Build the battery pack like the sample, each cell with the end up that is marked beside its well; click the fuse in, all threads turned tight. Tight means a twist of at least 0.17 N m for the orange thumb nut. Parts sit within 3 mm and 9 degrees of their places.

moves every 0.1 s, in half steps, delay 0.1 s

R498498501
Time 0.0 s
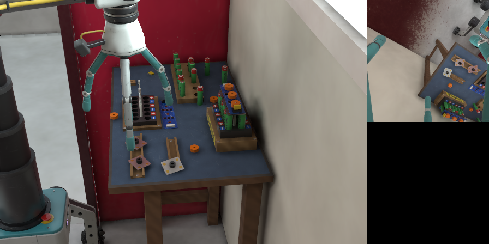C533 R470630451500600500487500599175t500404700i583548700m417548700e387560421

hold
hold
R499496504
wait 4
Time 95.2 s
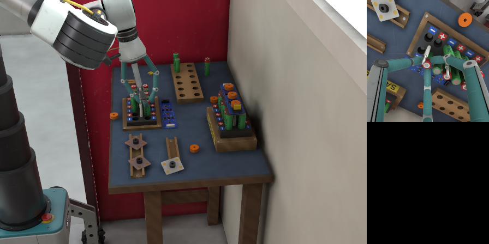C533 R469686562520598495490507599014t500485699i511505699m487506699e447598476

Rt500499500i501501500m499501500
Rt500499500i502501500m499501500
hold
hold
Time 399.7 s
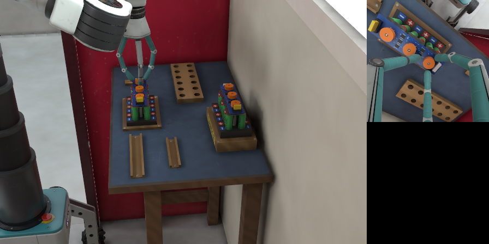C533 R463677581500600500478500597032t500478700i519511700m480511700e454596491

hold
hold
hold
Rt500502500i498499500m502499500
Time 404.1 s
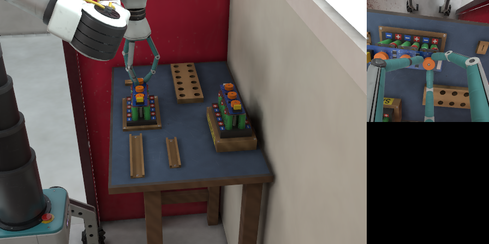C533 R463679581500600499530501595026t500483698i519505699m484514699e452601491

Ri502502500m499500500
Rt500498501i501503500m498498500
R498492501t500497501i500504500
R498480501t500497501m498498500
R500464494500492500500i499502500
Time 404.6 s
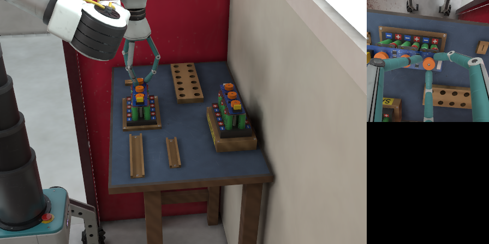C533 R463678581500600499530501595031t500479699i520509699m482512699e452601491

R501450475500470500500
R502456455500448500500t500499500i500501500
R504486439501432498500
R502520440500434500500
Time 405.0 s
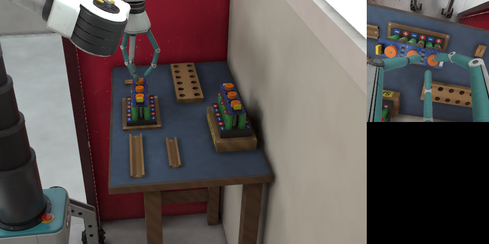C533 R463671576500600500511500599032t500478699i520511699m481512699e452595484

R500536461500454500500
R500536484
hold
hold
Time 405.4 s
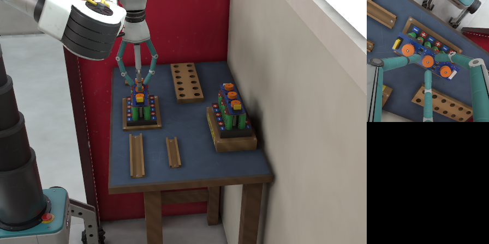C533 R464677569500600500486500599032t500477699i520511699m481512699e450596480

hold
hold
Rt500504500i496498500m503497500
Rt500510500i492496500m504497500
Rt500505500i496498500m504497500
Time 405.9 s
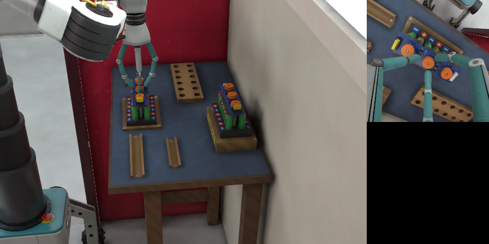C533 R464678569500600500486500599027t500480699i517510699m482510699e450596480

Rt500501500i496498500m504498500
Rt500499500i501500500m504498500
Rt500508497i492495497m508496497
R498500501t500516495i482490493m516491493
Rt500518494i479489492m519489492
Rt500515495i482490493m517490493
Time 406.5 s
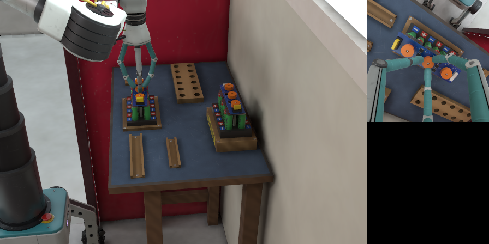C533 R464678569500600500486500599018t500485699i514508699m486508699e450596480

Rt500516495i480488492m520489492
hold
Rt500510497i487493495m513493495
R497500503500502500500t500505499i493496497m508496497
R497502503500508500500
R497500503500516500500
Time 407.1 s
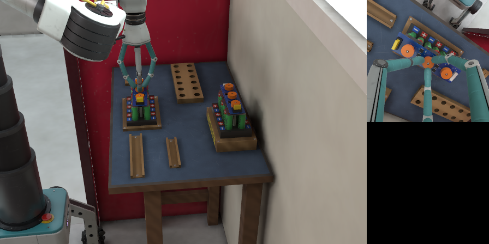C533 R464678569500600500486500599019t500485699i514508699m486508699e450596480

R498500501500526500500
R498500501500534500500t500509497i490495497m511494496
R498500501500538500500t500510497i488495496m511492495
R498500501500540500500t500511497i486495496m512490495e497504497
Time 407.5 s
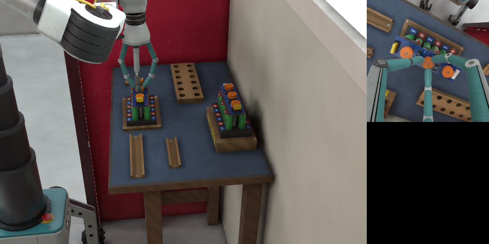C533 R464678569500600500502500600018t500485699i514506699m487509699e449598480

R497500503500540500500t500511497i484495495m513489495
R497500503500540500500t500511496i482496494m512488494
R497500503500540500500t500510497i483499495m510487495
R498500501500538500500t500505499i489504498m504490498
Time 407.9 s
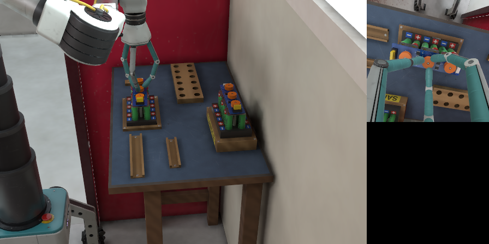C533 R464677570500600500525500597016t500486698i514504698m489510698e449599480

R498504499498530499500t500503500i493499499m505495499
R498504499498522499500t500504499i492498498m506495498
R498506499500516500500t500506498i491496497m507494497
R498506499500514500500t500507498i490496497m509493497
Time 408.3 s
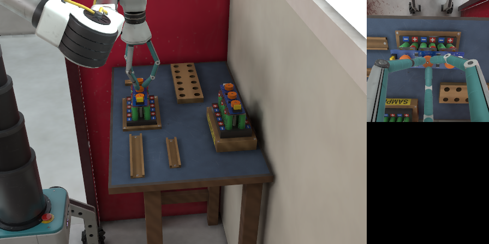C533 R464677570500600500541500591012t500488698i512505698m490508698e448600480

R498506501500514500500t500508497i488495496m510492496
R496506501500516500500t500509497i486495495m511491495
R496506501500526500500t500510497i485494495m512490495
R496506501500534500500t500512496i483494494m513489494
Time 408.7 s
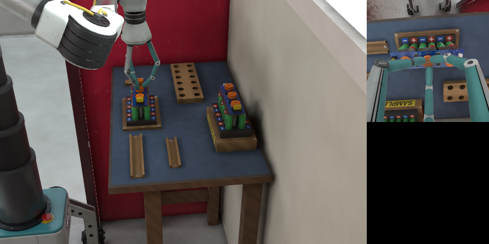C533 R464677570500600500549500587012t500488698i512504698m491509698e448601480

R496506501498538499500i482493493m514488493
R496506501498536499500t500513495i480493492m515486492
R498506501500530500500t500514495i479492492m516485492
R498506501500522500500t500515494i477492491m517484491
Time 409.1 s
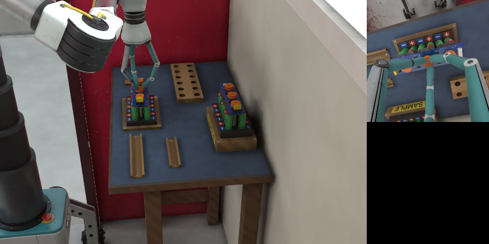C533 R464677570501600500566500576013t500489698i513502698m492511698e447603480

R498506501500516500500t500516494i476492490m518483490
R498506501500514500500
R498506501500514500500
R498506501500514500500
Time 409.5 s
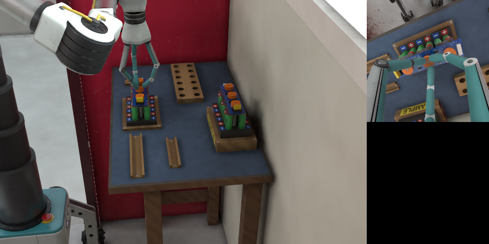C533 R464677570500600500573500569013t500489697i514501698m493512698e446604480

R498506501500514500500
R497506503498514499500
R497506503498516499500
R498506501500514500500
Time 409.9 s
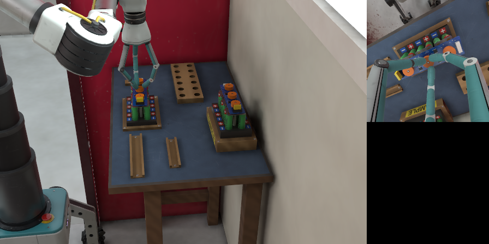C533 R464677570500600500578500563013t500489697i514500697m494512698e446604481

R498506501500514500500
R498506501500518500500
R498506501500526500500
R498506501500534500500
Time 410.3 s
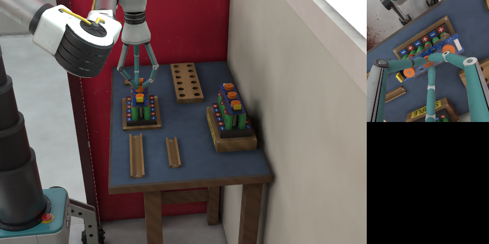C533 R464677570500600500583500555013t500490697i514499697m495513697e445605480

R498504501500538500500e495508496
R497504503500536500500
R497504503500530500500
R497504503500522500500
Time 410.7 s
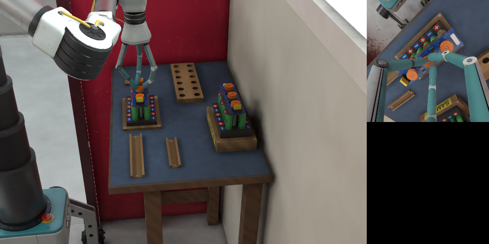C533 R464677569500600500593500537014t500490697i515498697m497515697e445607480

R499498502500496500500
hold
hold
hold
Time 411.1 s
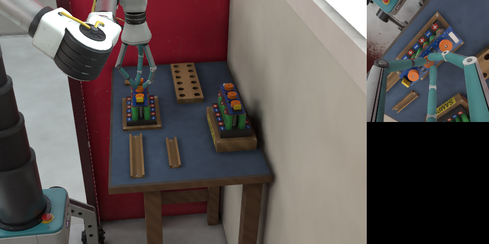C533 R464677569499600500593501537014t500490697i515498697m497515697e445607480

hold
R498502501501494498500i476493491m514481491
R498506501501480498500t500509497i483496495m508485495
R497506503501444498500t500497501i496504500m495492500
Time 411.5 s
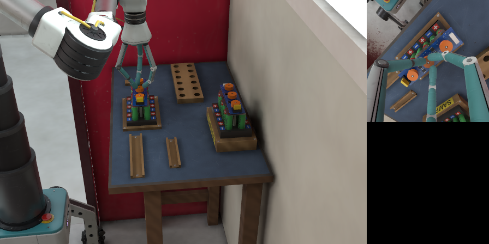C533 R464677570500600500591500541014t500489697i514498697m496514697e445606480

R497506503498408499500t500489502i506509502m487497502
R498506501498382499500t500488502i508511502m487501502
R498506499498370499500t500487503i506510502m487501502
R498502499500368500500t500495501m492500501e517458492
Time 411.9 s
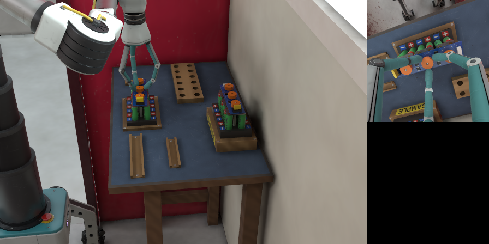C533 R464678570500600500551500586032t500477699i520509699m481512699e447602480

R498498501500374500500t500500501i499502500m498499500
R498496501500412500500t500502500m502500500
R498498501500454500500
R498498501
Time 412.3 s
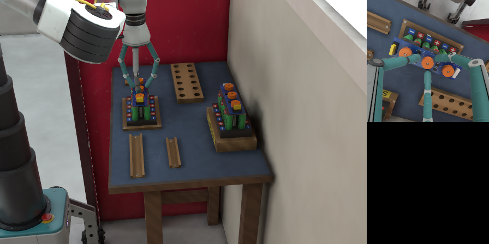C533 R464678570500600500496500600032t500477700i519511699m480512699e449597480

hold
hold
Rt500504500i498498500m502498500
Rt500506500i496497500m504497500
Rt500506500m504497500
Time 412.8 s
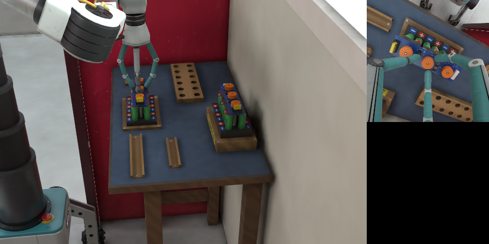C533 R464678570500600500495500600028t500480700i518510699m482510699e450597480

Rt500506500i496498500m504498500
Rt500501499i496498500m504498500
Rt500503499i499499500m502499500
Rt500510497i490494496m511494496
Rt500518493i480489491m520488491
Rt500523491i475486488m526485488
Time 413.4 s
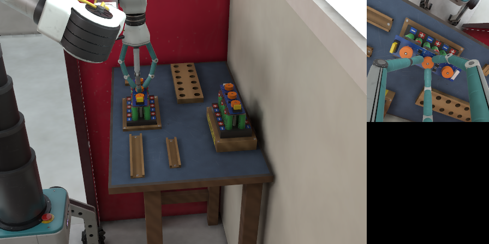C533 R464678570500600500495500600018t500485699i513507699m486508699e450597480

Rt500521492
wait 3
R499496504500504500500
R499496504500512500500
R499496504500524500500
R499496504500532500500
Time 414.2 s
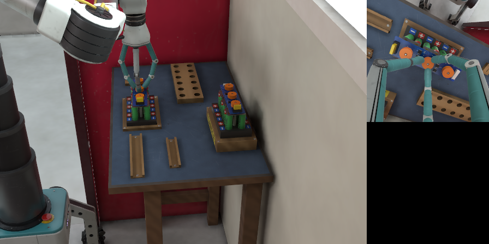C533 R464678570500600500501500600018t500485699i513506699m487508699e449597480

R499496504500538500500i475489490m525483488
R498496501500540500500
R498496501500540500500i473491489m522481488
R497496503500540500500t500520493i471492489
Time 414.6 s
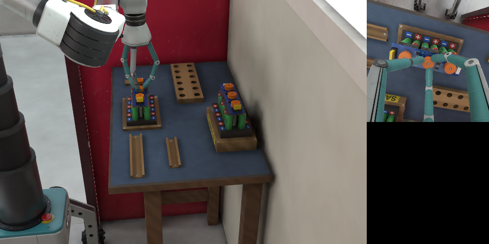C533 R464678570500600500524500597018t500486699i515504699m489510699e448599480

R497496503498540499500i470494488m520479488
R497496503498538499500
R497496503501532498500i469497489m518476489
R497496503501524498500i468499489m517474489
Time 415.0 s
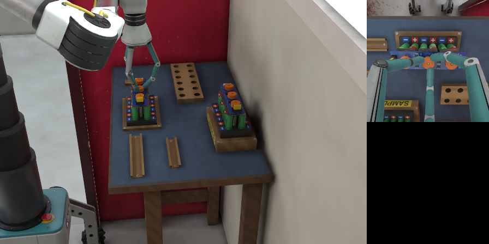C533 R464678570500600500544500590018t500486699i516502699m490512698e448601480

R498498501500496500500
Ri468500488m517472488
Ri467501488m517472488
hold
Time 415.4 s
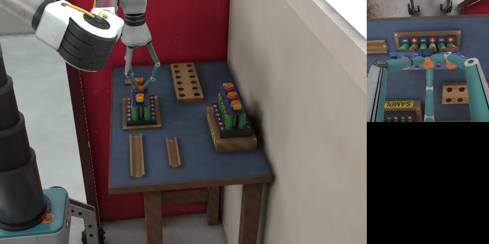C533 R464678570500600500542500591017t500486699i515504698m489511699e448601480

Ri467501489m517472488
Rt500514495i478494492m517485492
Rt500505499i492500498m505493498
Rt500499500i500501500m499500500
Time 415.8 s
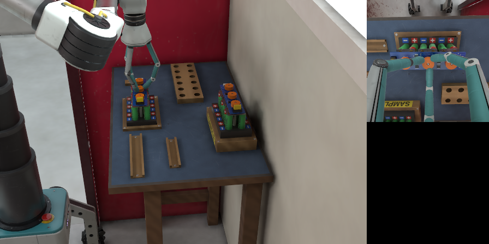C533 R464678570500600500542500591018t500485699i516504699m489512699e448601480

Rt500499500i500501500m498500500
Rt500498500i501501500m498500500
Rt500498500i501502500m498500500
Rt500496500i503504500m496501500
Rt500496500i502506500m495500500
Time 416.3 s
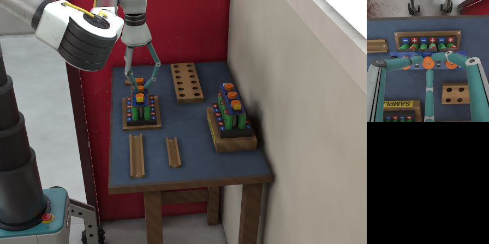C533 R464678570500600500543500591024t500482699i518505699m486513699e448601480

Rt500497500m496499500
Rt500498500
R498494501m499499500
R498480501
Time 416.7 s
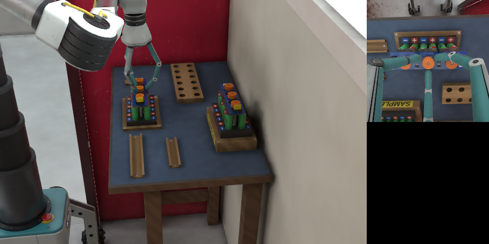C533 R464678570500600500543500590032t500478699i520510699m481512699e448601480

R498466506500494500500
R496464524500464500500
R494472546500430500500
R493490562500406500500
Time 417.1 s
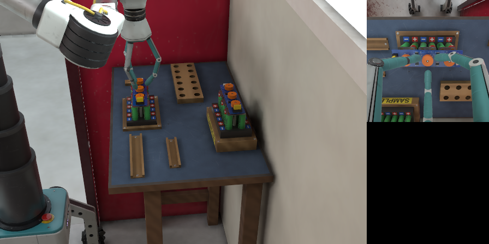C533 R464674572500600500532500595032t500478699i520511699m481511699e450598483

R493508564500400500500
R493524548500426500500
R494534528500458500500
R497526510500484500500
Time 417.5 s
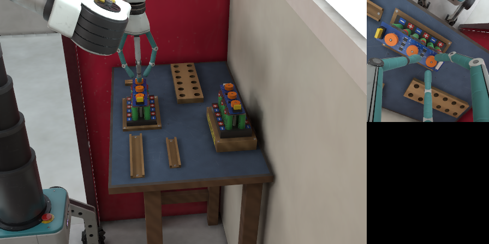C533 R463675581500600500481500598032t500478699i520511699m481511699e453598491

R497514503
hold
R498500501
hold
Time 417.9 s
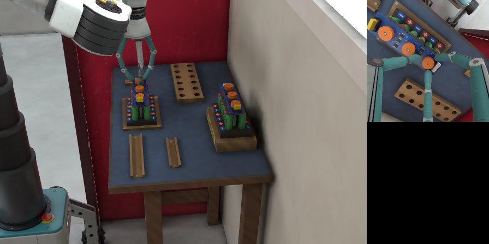C533 R463678582500600500477500597032t500478699i520511699m481511699e453599491

hold
Rt500504500i496499500m504497500
Rt500510500i491496500m508495500
Rt500504499i494497499m505497499
Rt500499500i500500501m500500501
Rt500507498i492496497m509495497
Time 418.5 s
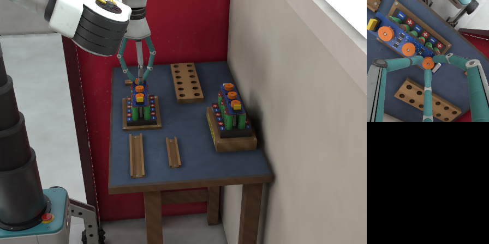C533 R463678582500600500478500597021t500483699i515508699m485508700e453599491

Rt500515496i482490493m519489493
Rt500521493i474485489m526485488
Ri475486489
Rt500519493
hold
Rt500515494i480489491m522488490
Rt500512496i484491494m518490493
R497498503500502500500
R497496503500508500500
R498498501500516500500
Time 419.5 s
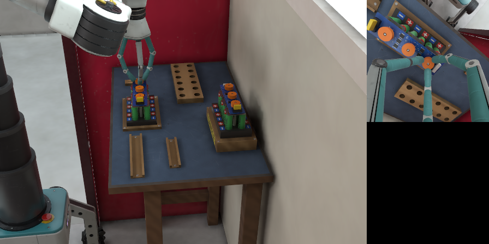C533 R463678582500600500479500598018t500485698i514507699m486508699e453599491

R498498501498524499500e501500498
R498498501498530499500
R498498501498532499500i482493493
R498498501500532500500
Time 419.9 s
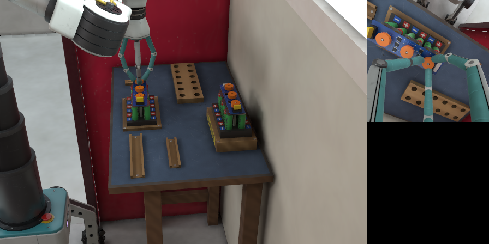C533 R463678582500600499495501600018t500485698i515506699m488509699e453599492

R498496501501532498500i481495493m516487493
R498496501501534498500t500514495i478495492m518485491
R498498501500534500500t500516495i474494491m520482490
R498498501500534500500t500518493i471494489m522480488
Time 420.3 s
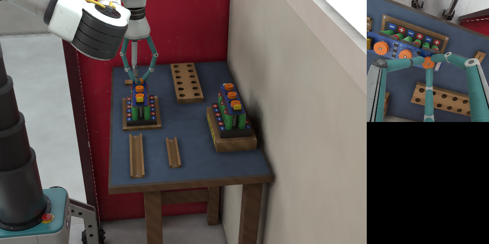C533 R463678581500600500514500599018t500486698i515504699m489511699e452601491

R497496503500534500500m521478489
R497496503500530500500t500517494i470496489
R497496503500522500500i469498489m519475488
R497496503500516500500i469500489m517474489
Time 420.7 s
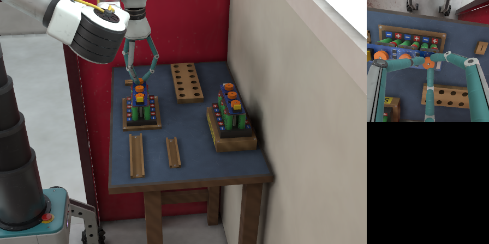C533 R463678581500600500531500595018t500486698i516503699m490512699e451603491

R499496504500514500500i468501489m517473489
R498498501500498500500i468502489m516472489
Ri467503489
Ri467504489m516471488
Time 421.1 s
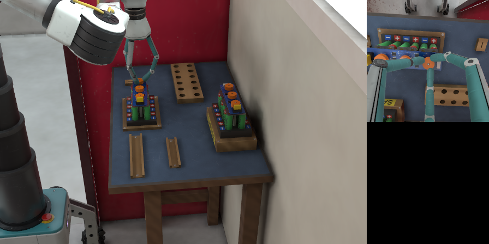C533 R463678581500600500533500595017t500486698i515503699m489512699e451603491

hold
Rt501517494m516470488
Rt500512496i477500493m513480492
Rt500503499i493501498m504494498
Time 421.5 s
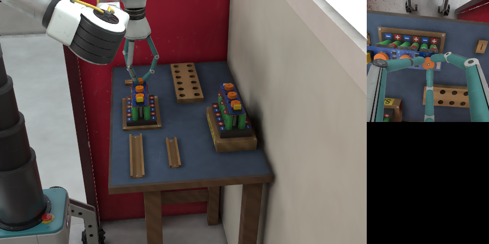C533 R463678581500600500531500595018t500486698i515504699m489512699e451603491

Rt500499500i501500500m499500500
Rt500499500i501501500m499500500
Rt500498500i501502500m498500500
Rt500498500i501502500m498500500
Rt500497500i502503500m496501500
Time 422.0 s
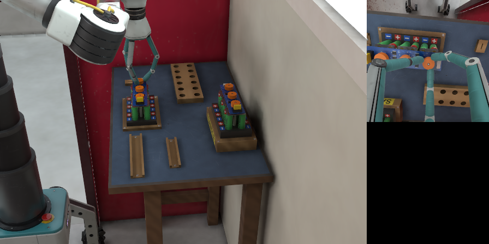C533 R463678581500600500532500595023t500484698i518504699m487514699e451603491

Rt500498500m497501500
Ri501502500m497500500
Rt500498501i500503500m497498500
R498494501t500497501i500503500
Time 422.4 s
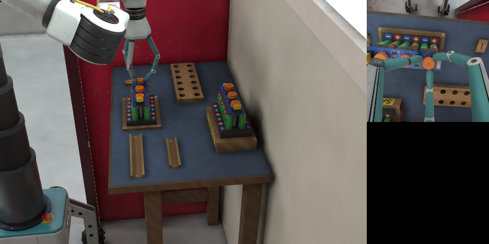C533 R463678581500600500532500595028t500481698i520507699m483514699e451603491

R498480501i500503500m498498500
R499468496500502500500
R502464471500514500500t500499500
R503470443500526500500
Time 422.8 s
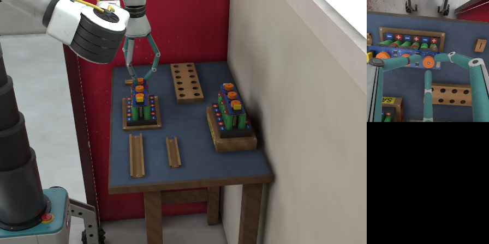C533 R463675581500600500533500594031t500478699i519511699m481512699e451602489

R506480419498538499500
R507492408498544499500
R507506408498544499500
R506516417500540500500
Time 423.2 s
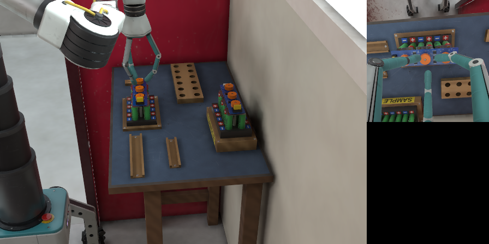C533 R464672567500600500553500585032t500478699i519511699m481512699e446601476

R503526445500526500500
R499532473500514500500
R499524496
hold
